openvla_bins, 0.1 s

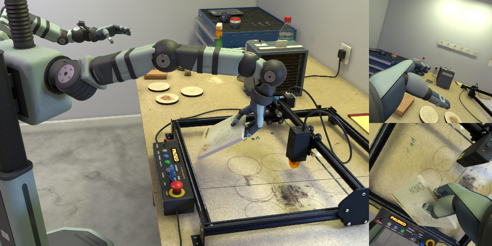R 148 8 1137, -81 43 39, 57 73 38, 5, tips 15 35 102, 19 52 105, 4 52 105, -11 52 102. L -283 -382 1697, 75 47 -47, -66 61 -45, 81, tips 13 10 103, 18 -89 104, 3 -89 105, -11 -90 102. Camera 696, 0 -88 -47

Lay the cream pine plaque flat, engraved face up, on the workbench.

128 126 129 131 138 136 0 128 128 128 128 128 128 128 128 128 128 128 128 128 128 128 128 128 128 255 128 128 128 128 128 128 128 128 128 128 128 128
